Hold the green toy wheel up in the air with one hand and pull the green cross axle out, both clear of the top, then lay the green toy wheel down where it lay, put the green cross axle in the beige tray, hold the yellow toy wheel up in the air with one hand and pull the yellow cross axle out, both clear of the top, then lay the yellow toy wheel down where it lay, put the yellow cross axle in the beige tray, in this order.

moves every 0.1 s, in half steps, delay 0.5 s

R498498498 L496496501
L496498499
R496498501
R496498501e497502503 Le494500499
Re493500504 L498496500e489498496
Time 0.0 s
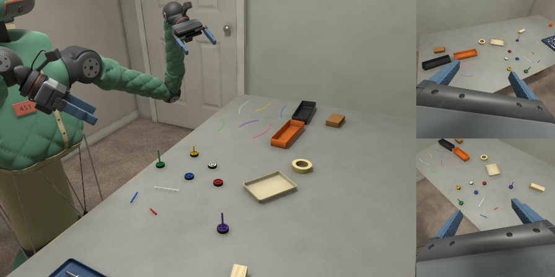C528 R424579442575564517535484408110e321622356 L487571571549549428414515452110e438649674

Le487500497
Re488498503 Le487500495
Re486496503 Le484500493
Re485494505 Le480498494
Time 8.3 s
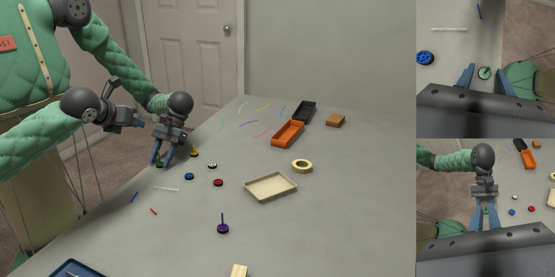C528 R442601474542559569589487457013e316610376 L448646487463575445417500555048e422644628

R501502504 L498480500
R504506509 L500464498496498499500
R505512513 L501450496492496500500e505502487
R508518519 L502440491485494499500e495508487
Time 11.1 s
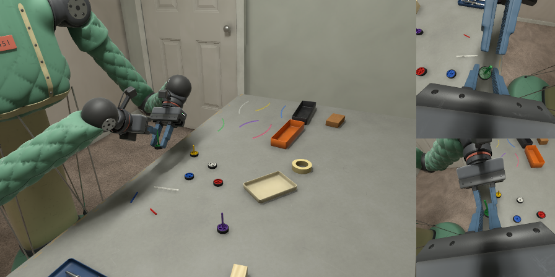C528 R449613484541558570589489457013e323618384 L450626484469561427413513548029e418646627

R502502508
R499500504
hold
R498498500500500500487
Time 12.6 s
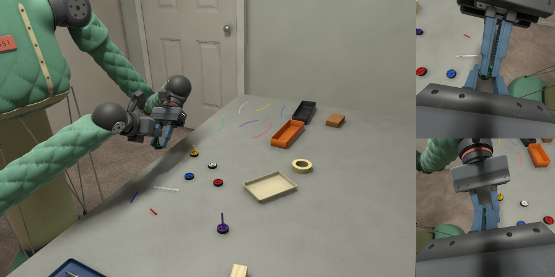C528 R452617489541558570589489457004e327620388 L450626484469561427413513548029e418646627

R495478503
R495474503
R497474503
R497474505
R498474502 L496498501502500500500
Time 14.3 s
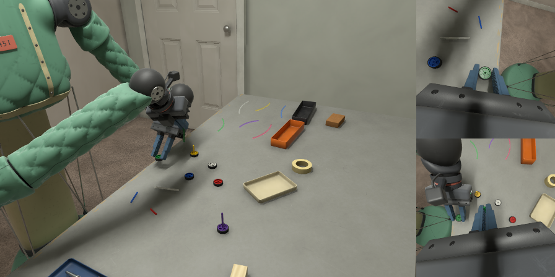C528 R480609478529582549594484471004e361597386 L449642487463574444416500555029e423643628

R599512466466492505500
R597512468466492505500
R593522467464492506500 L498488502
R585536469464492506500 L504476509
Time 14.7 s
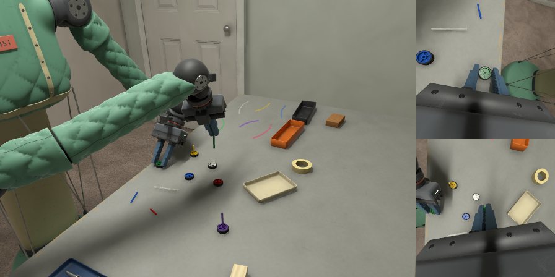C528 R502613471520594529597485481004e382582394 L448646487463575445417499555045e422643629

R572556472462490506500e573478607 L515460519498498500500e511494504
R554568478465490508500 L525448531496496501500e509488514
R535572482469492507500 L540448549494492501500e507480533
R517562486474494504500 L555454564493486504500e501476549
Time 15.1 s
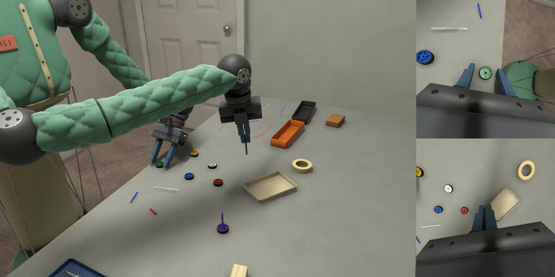C528 R523617464513599506599487491004e400568409 L448645488463575445417500555048e423643629

R507548492482496502500 L566462573493484504500e490478556
R501526496490496500500 L568474573491482504500e483480551
R500512498 L574484574489480505500e472484549
L572492566489478505500e469494536
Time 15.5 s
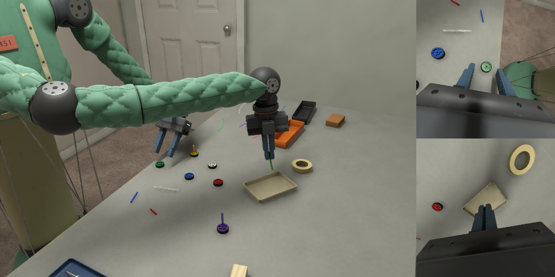C528 R536631459507598483600493500004e412564428 L455636495465573442415500552048e424640634

L559508542489478505500e466508514
R496500501 L541524518489478505500e464520496
L520526496493484504500e472522484
L503518487496492501500
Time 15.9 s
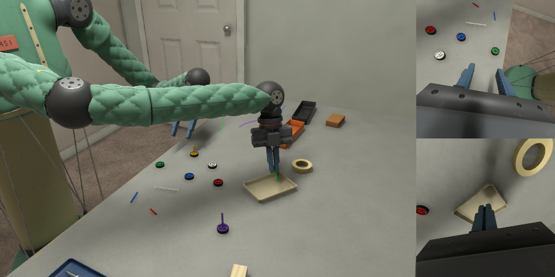C528 R538638458507596474600494504004e414566433 L470631511471567432408501540048e420635647

L498508490
hold
hold
hold
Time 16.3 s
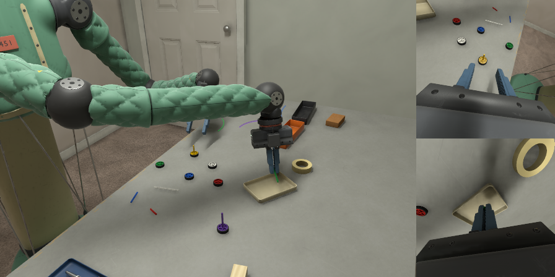C528 R538639458507596474600494504004e414566433 L480634516479561424404500526048e412638648

hold
hold
hold
L498496498
R496496499
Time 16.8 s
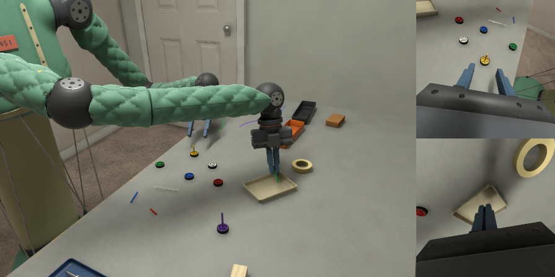C528 R538639458507596474600494504004e414566434 L480636515480561423403500525048e410639648

L498496498
R496496499
L498498498
R496498501500502500500 L497500495
R496502501 L495506487
R498510500498502498500 L491514477
R498518500 L489522468
R498520500 L490526463
R498518498 L487526462
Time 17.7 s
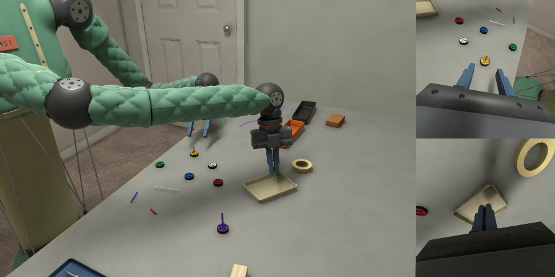C528 R538639458507596474600494503004e414566433 L480636515480561423403500525048e411639647

R496512501 L489520470
R496506501 L491514479e498514474
R496502501 L495506487
R496502501 L495504489
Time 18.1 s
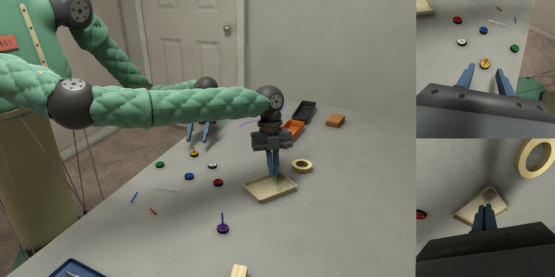C528 R538642458507596473600494502004e414568435 L479640509480561423403500526048e411641643

hold
R498498498
R498496498500500500510 L498496500500500500460
L496498501500500500460
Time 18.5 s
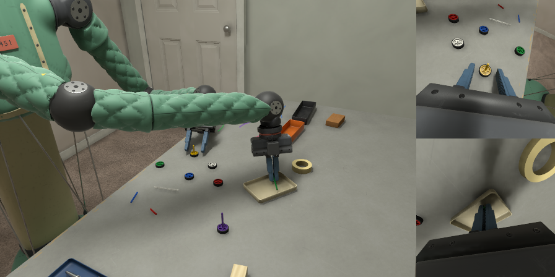C528 R538645458507596473600494502004e414569436 L477645503480561423403500526048e410644639

L498498500500500500460
L498496500500500500490
L498496498500500500490
R496488501502502498500 L498492498500500500490
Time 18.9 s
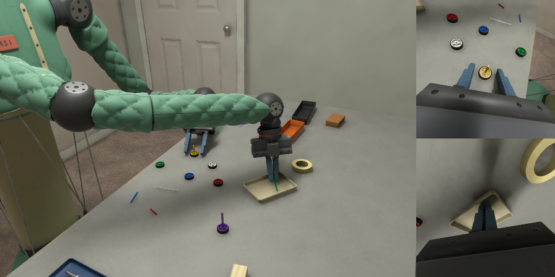C528 R538646458507596473600494502004e414569436 L477645502480561423403500526048e410644638

R496476501505504497500 L498488500
R493456504509506496500 L498478500500498500500
R486440509515510495500 L498466498
R467434518521514491500 L502456498497494503500
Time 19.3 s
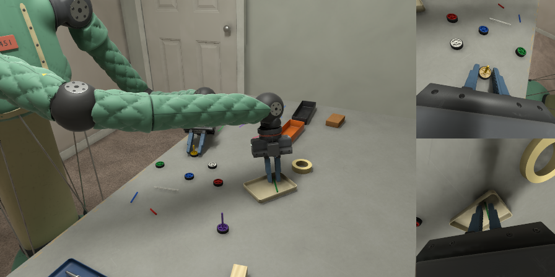C528 R538646458507596473600494502014e415569437 L477645502480561423403500526029e410644638

R445440529524518488500 L508452498495488505500
R427450539528520488500e449534429 L512452497493484508500e500510482
R419460543528518488500e444546435 L514458497493482508500e493514477
R416464545528518488500e442550441 L514466497493482508500
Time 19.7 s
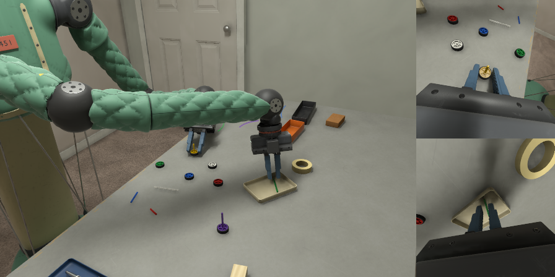C528 R537640459508597477600491498014e412567430 L477642502480560423403499525029e411643638

R414462548530520489500 L512468497493484508500
R416464547530520489500 L508474498495486505500
R416462545530520489500 L506480499495490505500
R414462546530520487500 L504484499497492503500
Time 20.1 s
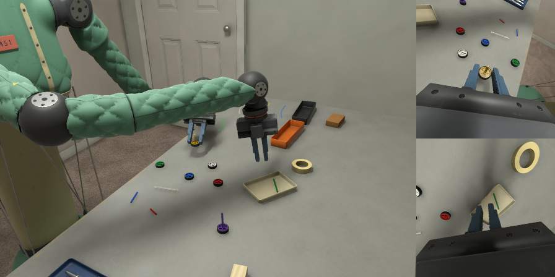C528 R525628465515599494597484483014e401572412 L479633502485557419401496516029e410645636

R416462545528520488500 L502490498
R418464545530520487500e440560481 L500494498500498500500
R422466546530518489500e440564487
R430472544530518489500 L498498500
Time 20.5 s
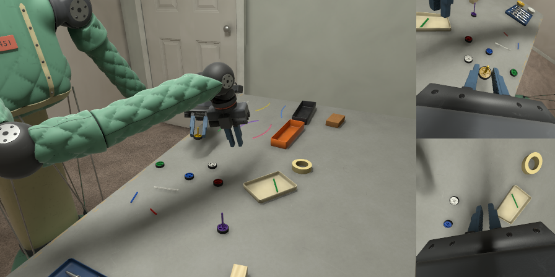C528 R508620475525596512592481465014e387582399 L482627501491553415400491505029e409647634

R442476542530520487500
R453486539528520488500
R465494536528518488500
R477502534528518488500
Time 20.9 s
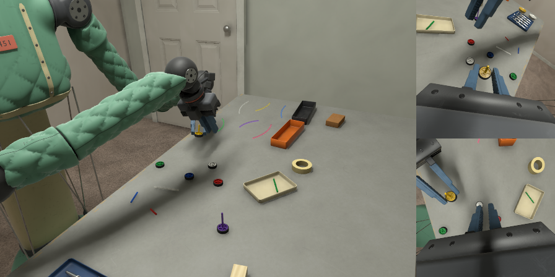C528 R490613485537589527583481448014e373593393 L483626501493552415401490502029e408647634

R486508530528518488500
R497512525524516488500
R506516517519514492500
R507512513513510493500
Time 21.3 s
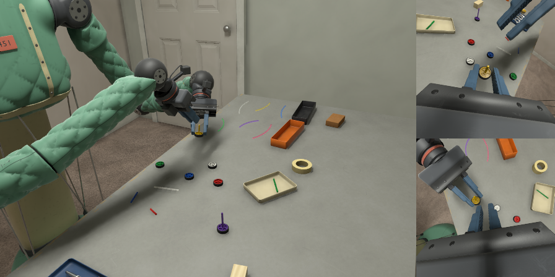C528 R479609493549578538573487433014e361606394 L483626501493552415401490502029e408647634

R506508507507506496500
R502502502503502497500
R498498500
hold
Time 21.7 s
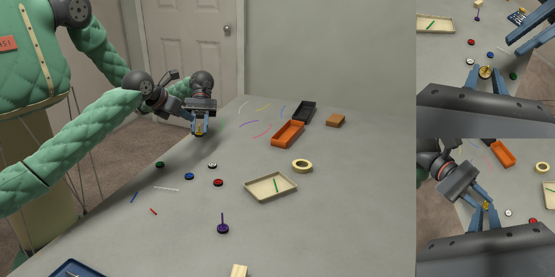C528 R478611499560566545563495423014e353619400 L483626501493552415401490502029e408647634

hold
hold
hold
R500496500
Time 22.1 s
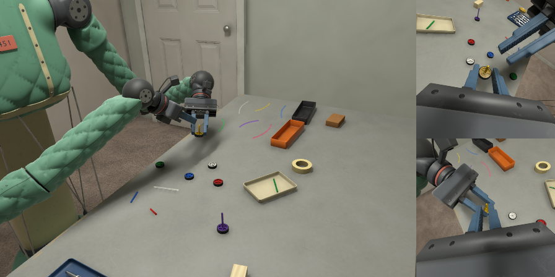C528 R479613501564562546560497420014e351622402 L483626501493552415401490502029e408647634

R500496502 L498498502
hold
L498496500
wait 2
R500502502
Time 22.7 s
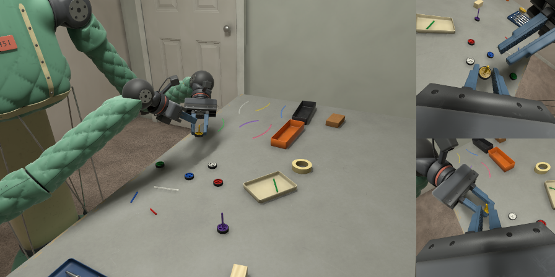C528 R479613501564562546560497420014e352622402 L483626501493552415401490502029e408647634

R505506505
R510510510
R515512511502498502500
R515514511
R512512510500500500500
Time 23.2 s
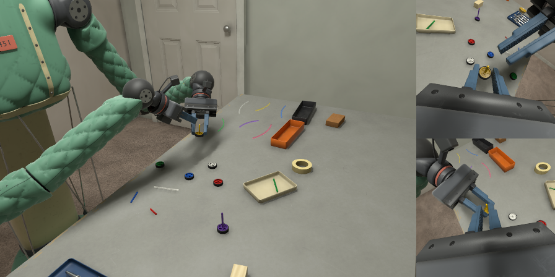C528 R479613501564562546560497420014e352622402 L483626501493552415401490502029e408647634

R508508508
R506506507
R503504505
R501500504
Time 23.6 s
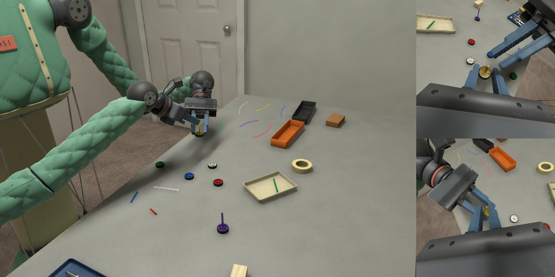C528 R483616503563562547561499421014e354623405 L483626501493552415401490502029e408647634

hold
R498498498
R498498498500500500486
hold
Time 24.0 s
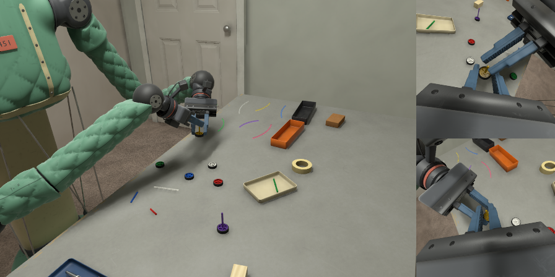C528 R485618505563562547561498421014e355623407 L483626501493552415401490502029e408647634

hold
hold
hold
R496490499
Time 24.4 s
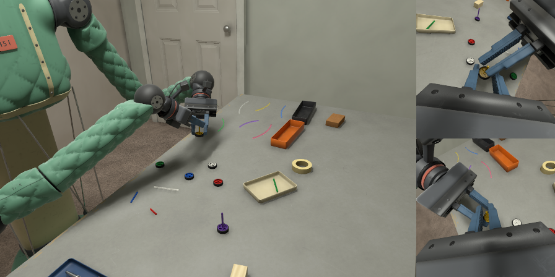C528 R485619505563562547561498421014e355624407 L483626501493552415401490502029e408647634

R496486499
R498480500
R498476500
R498472502
R498476502
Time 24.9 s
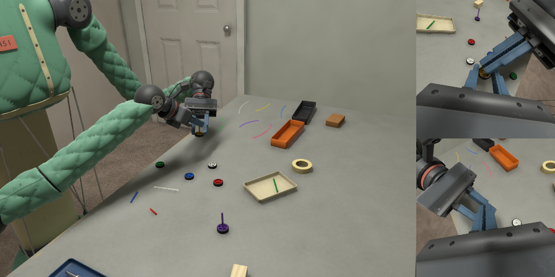C528 R485619505563562547561498420004e356623407 L483626501493551415401490502029e408647634

R500476502
R500474498
R497468486495498503500 L496500499500502500500
R498466472487494507500 L492506500502506498500
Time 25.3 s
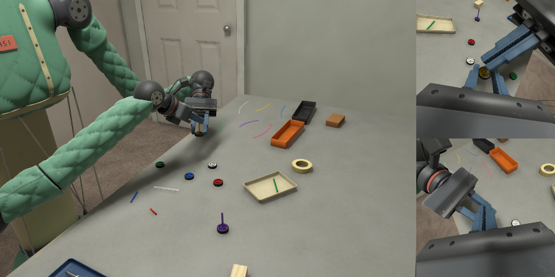C528 R486615505563562547561498421004e357622407 L483626501493552415401490502029e408647634

R515478456480492513500 L488514501503510495500
R532496444475490518500 L484522502507514492500
R547508436472488521500 L480532504508520490500
R553514435472488521500 L479540505508524490500
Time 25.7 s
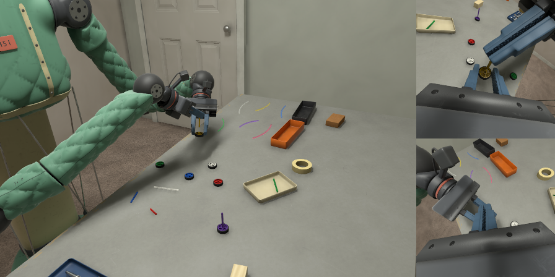C528 R486609505562563546561498421004e360619405 L483626501493552415401490503029e409647634

R554514437471490519500 L480546502508522490500e513492503
R554512437471490519500 L482546502506518490500e508496498
R553512435469488519500 L486540501505510495500e502500498
R554514437469488519500 L494532501
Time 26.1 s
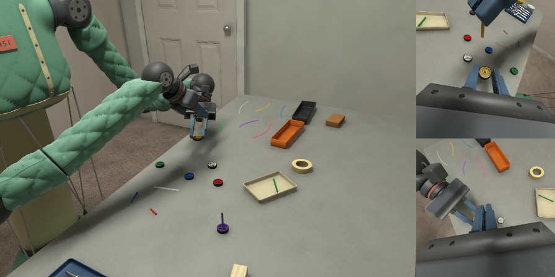C528 R493608493551577538568492427004e370604399 L480632502487556418401495513029e411645637

R555512436471490519500 L498520500
R555512434472488521500 L498510500500500500519
R553516435469488519500 L498502498
R548522440469488519500
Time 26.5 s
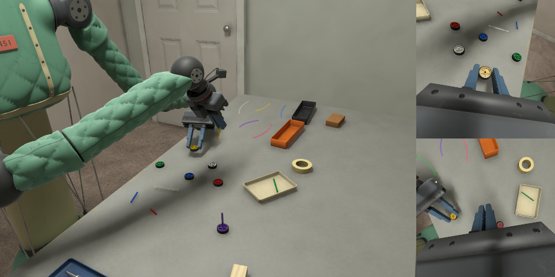C528 R505612479535590524575488435004e382589399 L477642502480560423403500526029e411644639

R542530448469488519500e559462561 L498498500
R535540453469490519500
R524552462471490517500 L499490504
R518560469471488517500 L500480508
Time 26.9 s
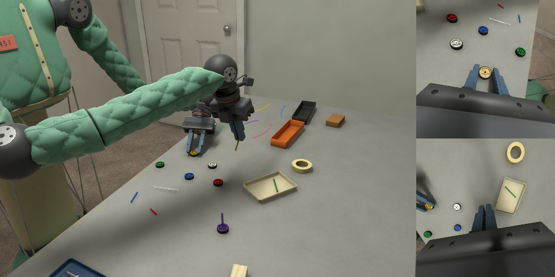C528 R518616465520598506583487445004e394575405 L477645502479560423403500526029e410644639

R509556477475490516500 L502466516
R505550487480492513500 L503450524
R500534492487494507500 L506436536e518482516
R497518497493496504500 L508428545e519478520
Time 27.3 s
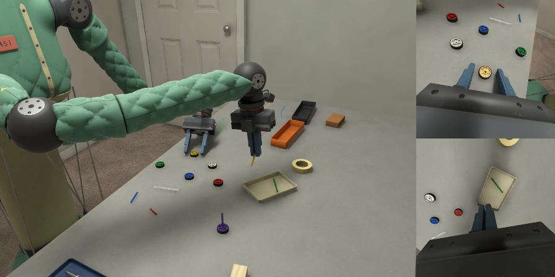C528 R526626455505599486589489455004e405568416 L477645503479561423403500526048e410644639

R497506497 L510424555e523472530
R498500498498500500500 L512430555e521472530
L513438548e520476524
L508452537
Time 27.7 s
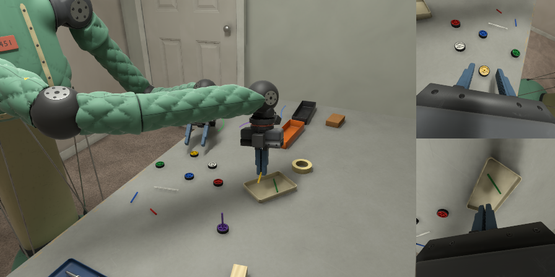C528 R528637452497596472592492462004e410567425 L478636508480561423403500525048e413641643

R496498501 L504466526
L501478514
L499488506
hold
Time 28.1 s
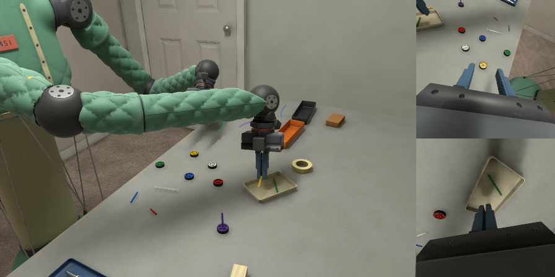C528 R528638451496595470592492463004e411567427 L481621519480561423403500525048e416635650

hold
hold
R498506500
R498516502500500498500
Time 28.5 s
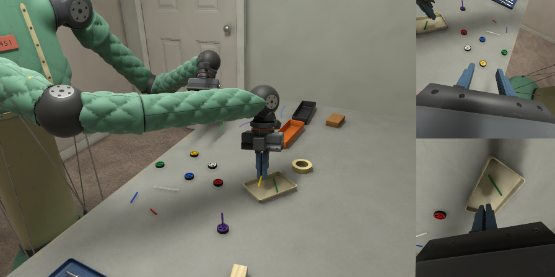C528 R528638451496595470592492463004e411568427 L482616523479561423403500526048e417632653

R499526504
R498528502
R496524501
R496514501500500500510
R496504501
hold
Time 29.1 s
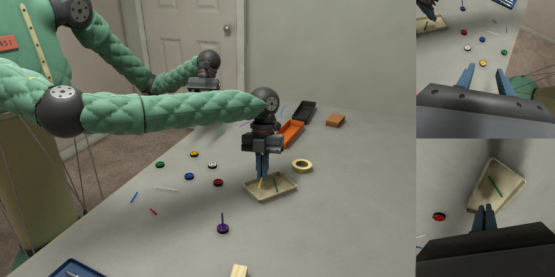C528 R528641452497595469592491463004e411569428 L482616523479561423403500526048e417632653

hold
hold
R498490500503502497500
R498482500507504494500
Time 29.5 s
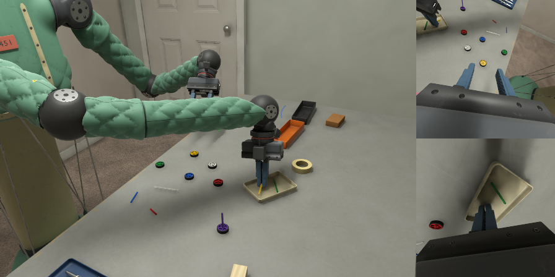C528 R528646452497595469592491463010e411571430 L482616523479561423403500526048e417632653

R497468503512506491500
R497452505518508488500
R489440505523510485500e477510462
R479436509527514482534
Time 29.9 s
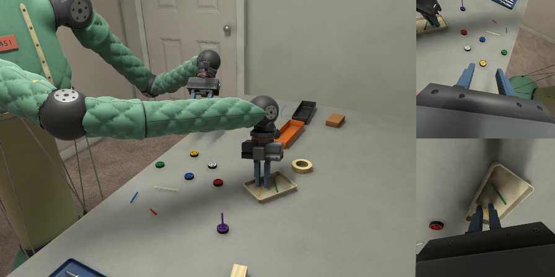C528 R528646452497595470592491463014e411571429 L482616523479561423403500526048e417632653

R468438511529514481500
R462438513529514481500
R461446511525512484500
R467456509522510487500 L498498500
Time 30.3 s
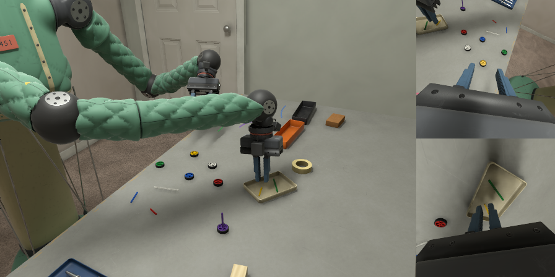C528 R528638453503598480589488457014e406571420 L482616523479561423403500526048e417632653

R477470507516506490500
R485482505509504496500
R490490502504502499500
hold
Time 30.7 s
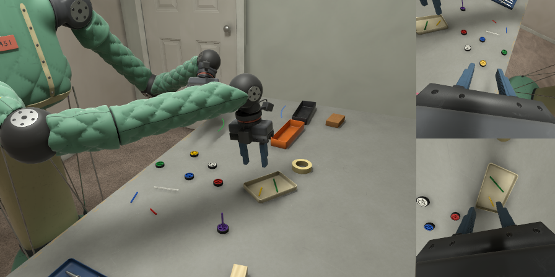C528 R522625455516599499583486445048e395575405 L482616523479561423403500526048e417632653

hold
hold
hold
hold
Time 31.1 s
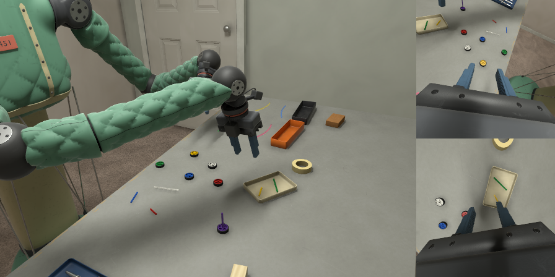C528 R518620456521597508579487441048e390577401 L482616523479561423403500526048e417632653

hold
hold
hold
hold
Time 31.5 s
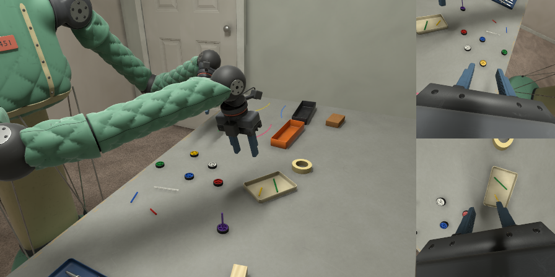C528 R518620456521597508579487440048e390577401 L482616523479561423403500526048e417632653

hold
hold
hold
hold
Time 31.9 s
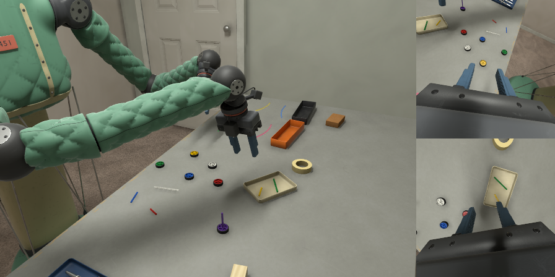C528 R518620456521597508579487440048e390577401 L482616523479561423403500526048e417632653

done
